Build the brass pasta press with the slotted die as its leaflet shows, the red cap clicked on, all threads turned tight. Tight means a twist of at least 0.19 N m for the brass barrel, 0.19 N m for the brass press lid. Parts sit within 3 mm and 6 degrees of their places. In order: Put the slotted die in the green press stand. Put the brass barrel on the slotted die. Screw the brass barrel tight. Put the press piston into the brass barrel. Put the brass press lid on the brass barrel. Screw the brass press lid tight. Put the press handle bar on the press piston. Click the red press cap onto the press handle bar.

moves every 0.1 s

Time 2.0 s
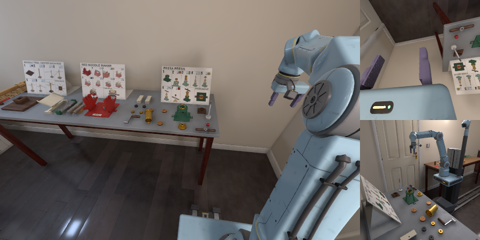C541 R592582361500600499401500511072e561532286

hold
B503500504
B513500513
B525500525
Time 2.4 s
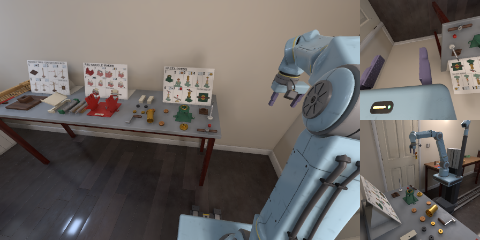C541 R592582361500600500401500511072e561532285

B537500537
B547498547
B554496555
B558494560
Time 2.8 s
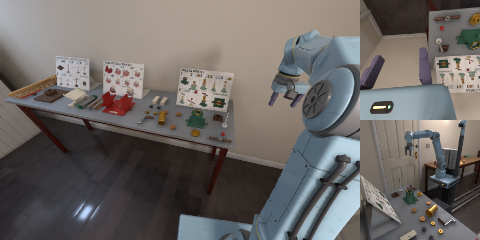C541 R592582361500600499401500511072e561532283

B559491562
B558489561
B554487559
B546486553
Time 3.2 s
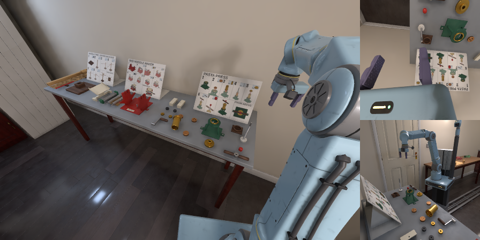C541 R592582361500600499401500511072e561532283

B537487543
B527490533
B517493521
B507497509
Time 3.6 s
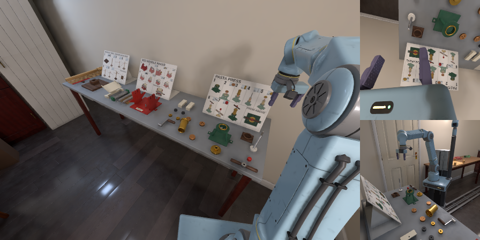C541 R592582361500600499401500511072e561532286

hold
hold
hold
hold
hold
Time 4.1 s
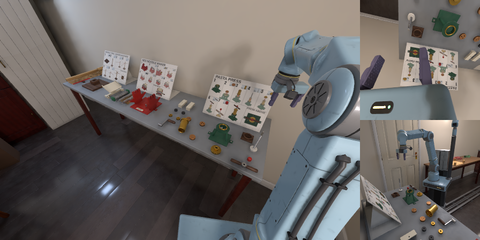C541 R592582361500600499401500511072e561532286

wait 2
R501500500
R502501501500499498500
R505502502500499496500
R507502502500498495500
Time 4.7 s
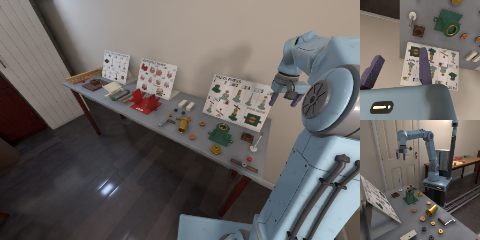C541 R593583362502600500401503510072e561532286

R510503503501497493500
R512504505501497491500
R514503506501496490500
R517503507501495488500
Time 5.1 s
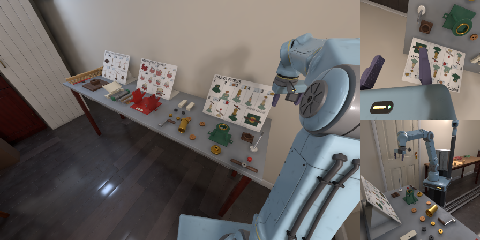C541 R598584364514599501401514505072e561532287

R519502508501494486500
R519501510501493485500e494501506
R519499512501491484500e492502506
R519498514501490483500e493502505
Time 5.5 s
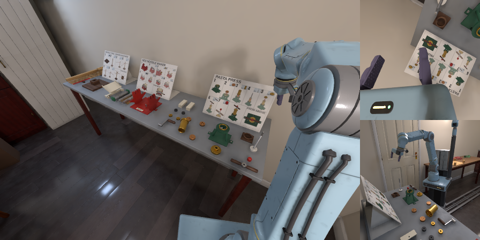C541 R606585368535593506407536495072e558533289

R519496516501489482500e495501505
R518493519502488481500e494501505
R516492521502486480500e493501505
R513491523501484480500e492502505
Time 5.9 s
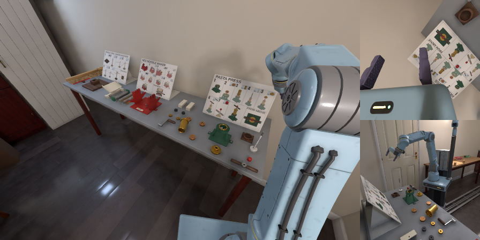C541 R614582376558580517423560480072e556533292

R509489526501483480500e492502505
R504487529501482480500e492502505
R499486530501480480500e491502505
R494487532500478481500e490502505
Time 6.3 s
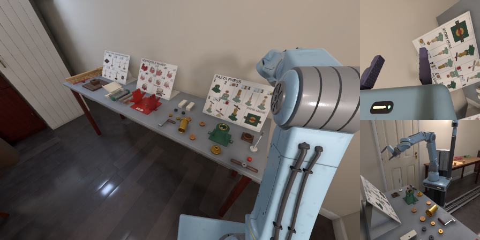C541 R616577388571560536451579463072e552534294

R488489533499477481500e490502505
R483490533499476482500e490502505
R476492533498475483500e489502504
R471495532497474483500e488502504
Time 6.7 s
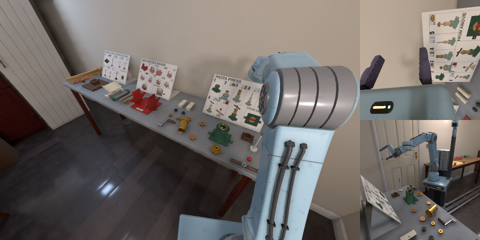C541 R609572403568542560490587451072e548535296

R467499530496474484500e488502504
R462503527494474486500e488502504
R459506523493474487500
R456509519492473487500
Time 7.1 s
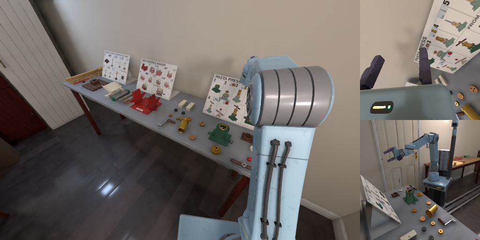C541 R593573414549535580529580448072e543536298

R456514514491474488500e487503502
R456518510490475489500e485503503
R455524506488475489500e485504504
R458530501485476488500e485505505
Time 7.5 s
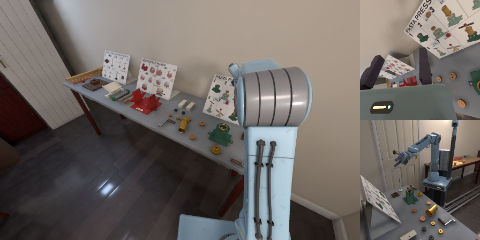C541 R574581418522541588562564454072e537537299

R463534497484479487500e484506506
R471536493484483487500
R479534491485487488500
R485530491486489489500
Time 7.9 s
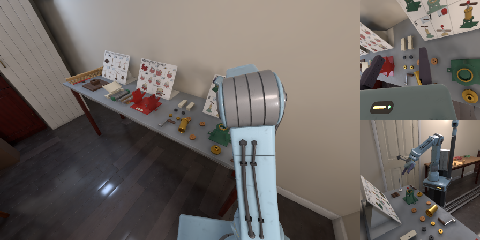C541 R560596416510558581583540462072e530540302

R488527491487491490500
R492524490488493490500e487507505
R494521490489495490500e488506504
R496519490490495491500
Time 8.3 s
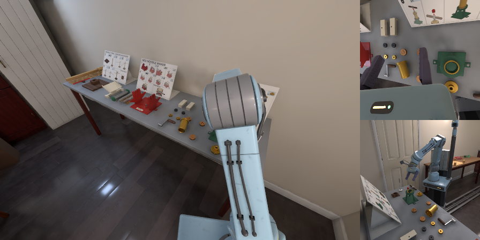C541 R556607411511570570592519467072e524543304

R497516491491496492500
R498513492492497494500
R498510493493497495500
R500508494495498495500e496502501
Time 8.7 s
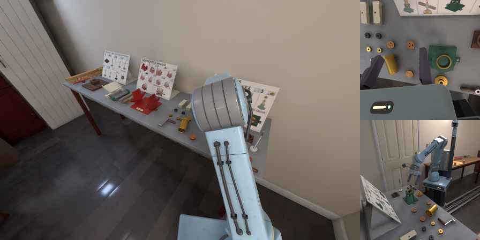C541 R555613408515577562595506470072e520545305

R500506495496498496500
R500504497497499498500
R500502498498500499500
hold
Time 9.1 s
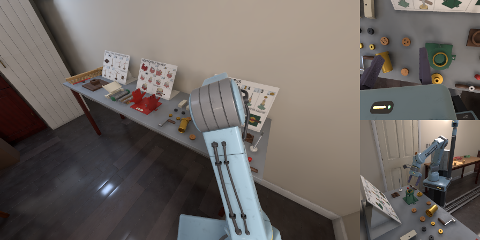C541 R555614406517579559596500472072e519546305

hold
R495499502
R488499506500499500500
R479509513498498500500
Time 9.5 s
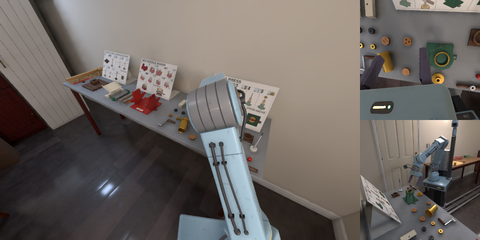C541 R553614407517579559596500472072e517546305

R473521521495497501483
R470530526492496502500
R470534527490495503500
R470535527490495503500
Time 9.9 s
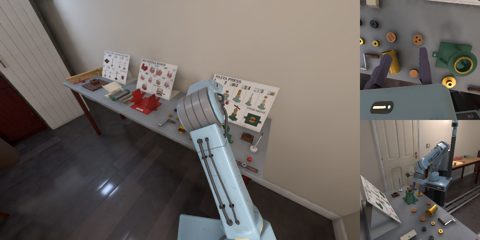C541 R541626417512585551598500478055e513557317

R471536528489494502500
R472537527489494502500
R473538526490494502500
R475538524492495502500
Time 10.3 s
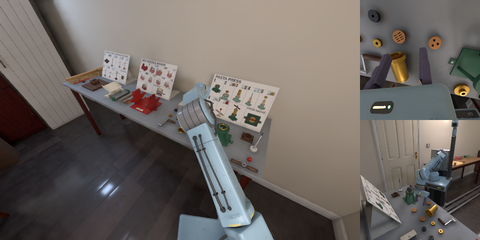C541 R528642429506593537599499486055e513575332

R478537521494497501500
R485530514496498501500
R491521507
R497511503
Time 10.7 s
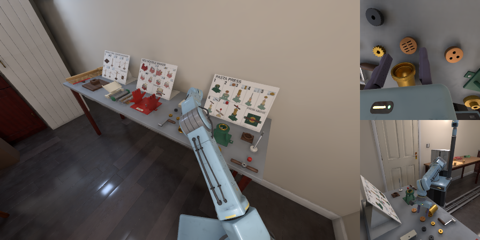C541 R521655435503595531599500490055e514589340

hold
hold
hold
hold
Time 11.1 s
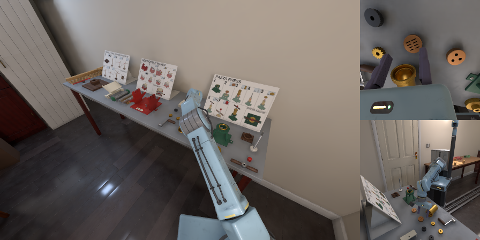C541 R521656435503595531599500490055e514589340

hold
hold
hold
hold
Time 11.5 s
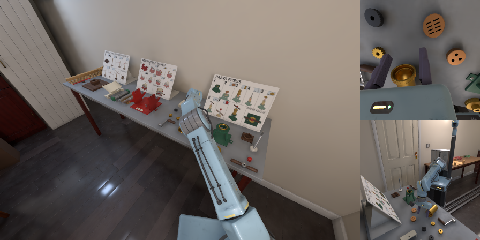C541 R521656435503595531599500490055e514589340

hold
R503494501501500500500
R508488502502498500500
R519487508505495499500
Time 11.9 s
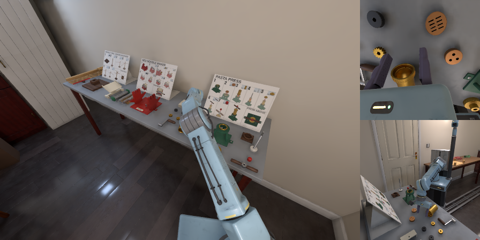C541 R522653436503595532600500491055e515588340

R528491514509492499500
R533499518510490500500
R532505517509490500500
R522511512506494500500
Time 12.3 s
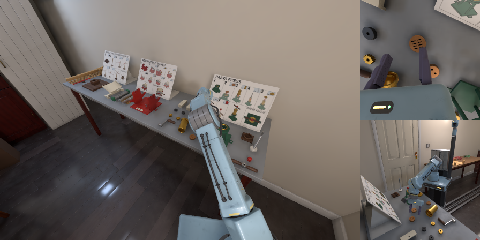C541 R535652443498590544600500504055e523586342

R510512506503497500500
R503508502
R501503501
hold
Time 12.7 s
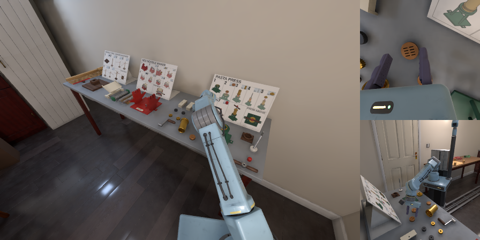C541 R538656444497588547600500507055e525588343

hold
R499505500
R499511500
R498517500
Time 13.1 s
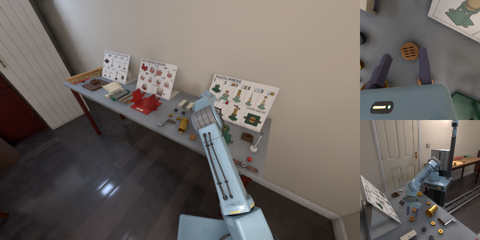C541 R538658444497588547600500507055e525589344

R497519500501500501500
R497516500
R498509500
R499503500
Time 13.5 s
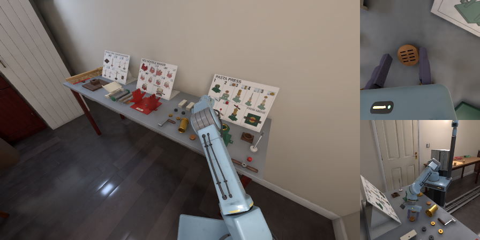C541 R537664444496588547600500507055e525592345

R499501500
hold
R500500500500500500474
hold
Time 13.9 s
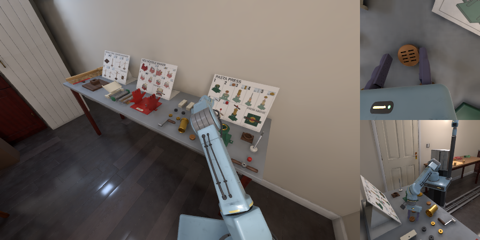C541 R536665444496588547600500507054e525592345

R500500500
hold
hold
hold
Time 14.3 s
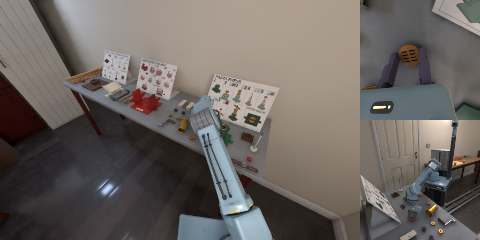C541 R536665444496588547600500507038e524592345

hold
R500500500
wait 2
R500491500
R501481498
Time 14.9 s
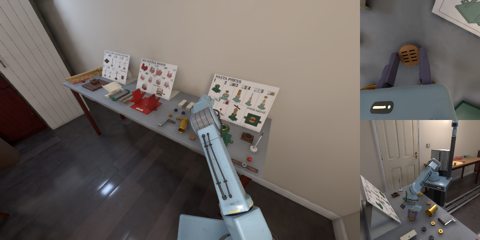C541 R536662444496588547600500507038e524591344

R505470490500503500500
R510465480500506500500e496466484
R515464470500511500500e492458476
R519469462500514500500
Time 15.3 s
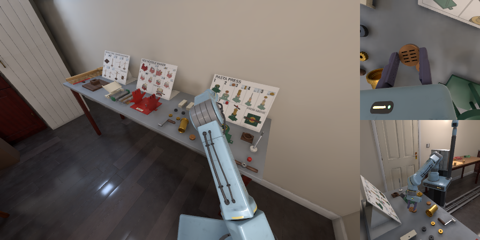C541 R542648434502588548600500495038e522578337

R521474457500517500500
R522478454499519500500
R523482453499520500500
R523484452499520500500
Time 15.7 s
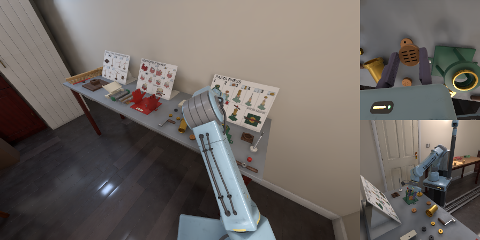C541 R551639415515588545595501468038e516563324

R523486452500519500500
R523489452500517499500
R524493454500514499500
R522497458499510500500
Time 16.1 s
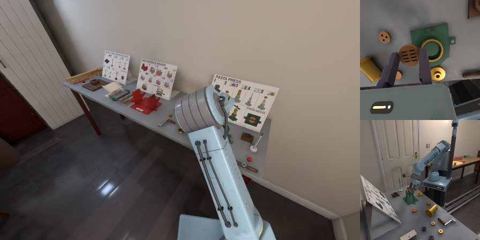C541 R562635395525588541585501448038e512554313

R517502468
R511505479500502500500
R505505490
hold
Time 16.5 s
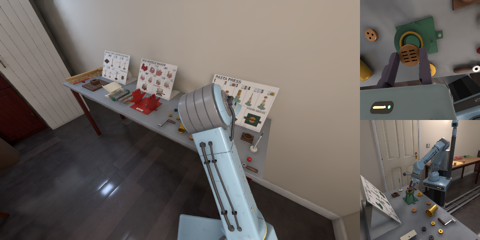C541 R566637387526588540583500445038e514550308

hold
hold
R502501503
R504504506
R506507508
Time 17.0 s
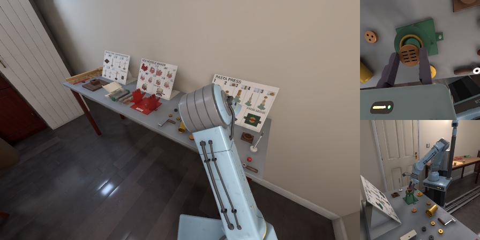C541 R567638389526588540583500445038e514551310

R506508508
R504508505
R501507502
R500505500
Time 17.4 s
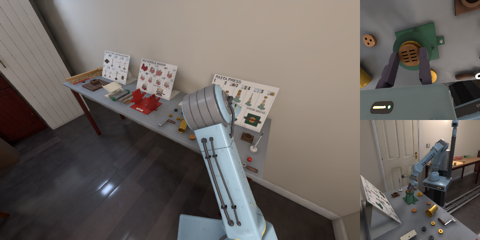C541 R568641391526588540583500445038e516553313

R500504500
R500502500
hold
hold
R500502500500500500514
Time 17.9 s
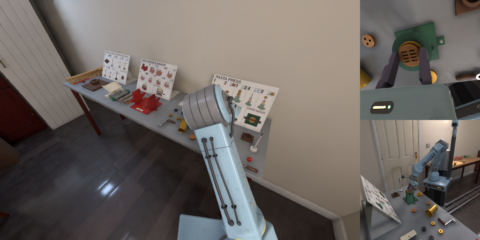C541 R568642391526588540583500445038e516553314

hold
hold
hold
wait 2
R503502498
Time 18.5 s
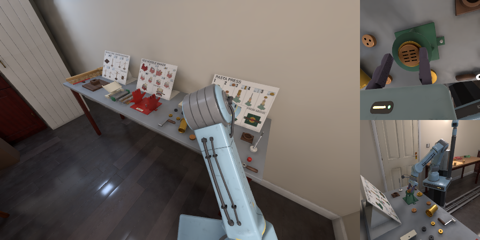C541 R568642391526588540583501445052e516553314

R505500496
R505494495
R499487496
R484484500502500498500
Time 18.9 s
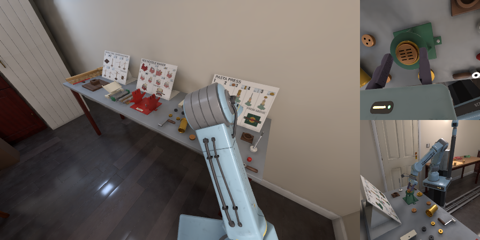C541 R569639389526588540583501445052e516551312

R473487505505500496509
R461494510509500493500
R456501513514500490500
R451505515517500489500
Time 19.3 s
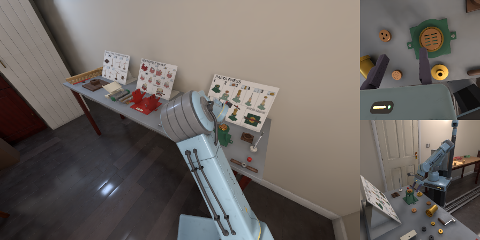C541 R554636393534579551584500445061e502555305

R451507516517500489500
R452509517514495490500
R453510518511490492500
R455512519506486497500
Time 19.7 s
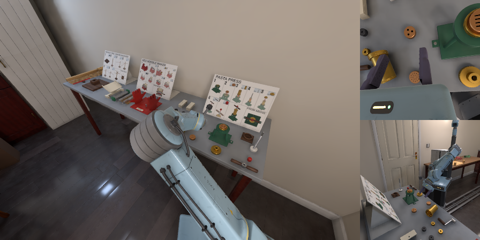C541 R533639399539561569587500451061e487564301

R454514520502484499500e516494510
R458516519501485500500e515498513
R462518516500487500500e512502515
R474517512500490500500e509504514
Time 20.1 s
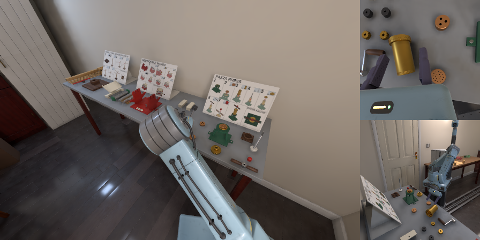C541 R515646407524559577595500470061e492563306

R485515507500494501500e506505512
R494510503e504503508
Re502500503
hold
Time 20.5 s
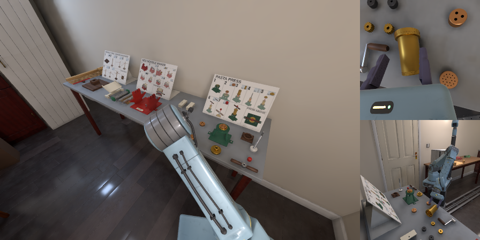C541 R510651409520559578597500475061e493565309

hold
R500504500
R500509500
R500515501
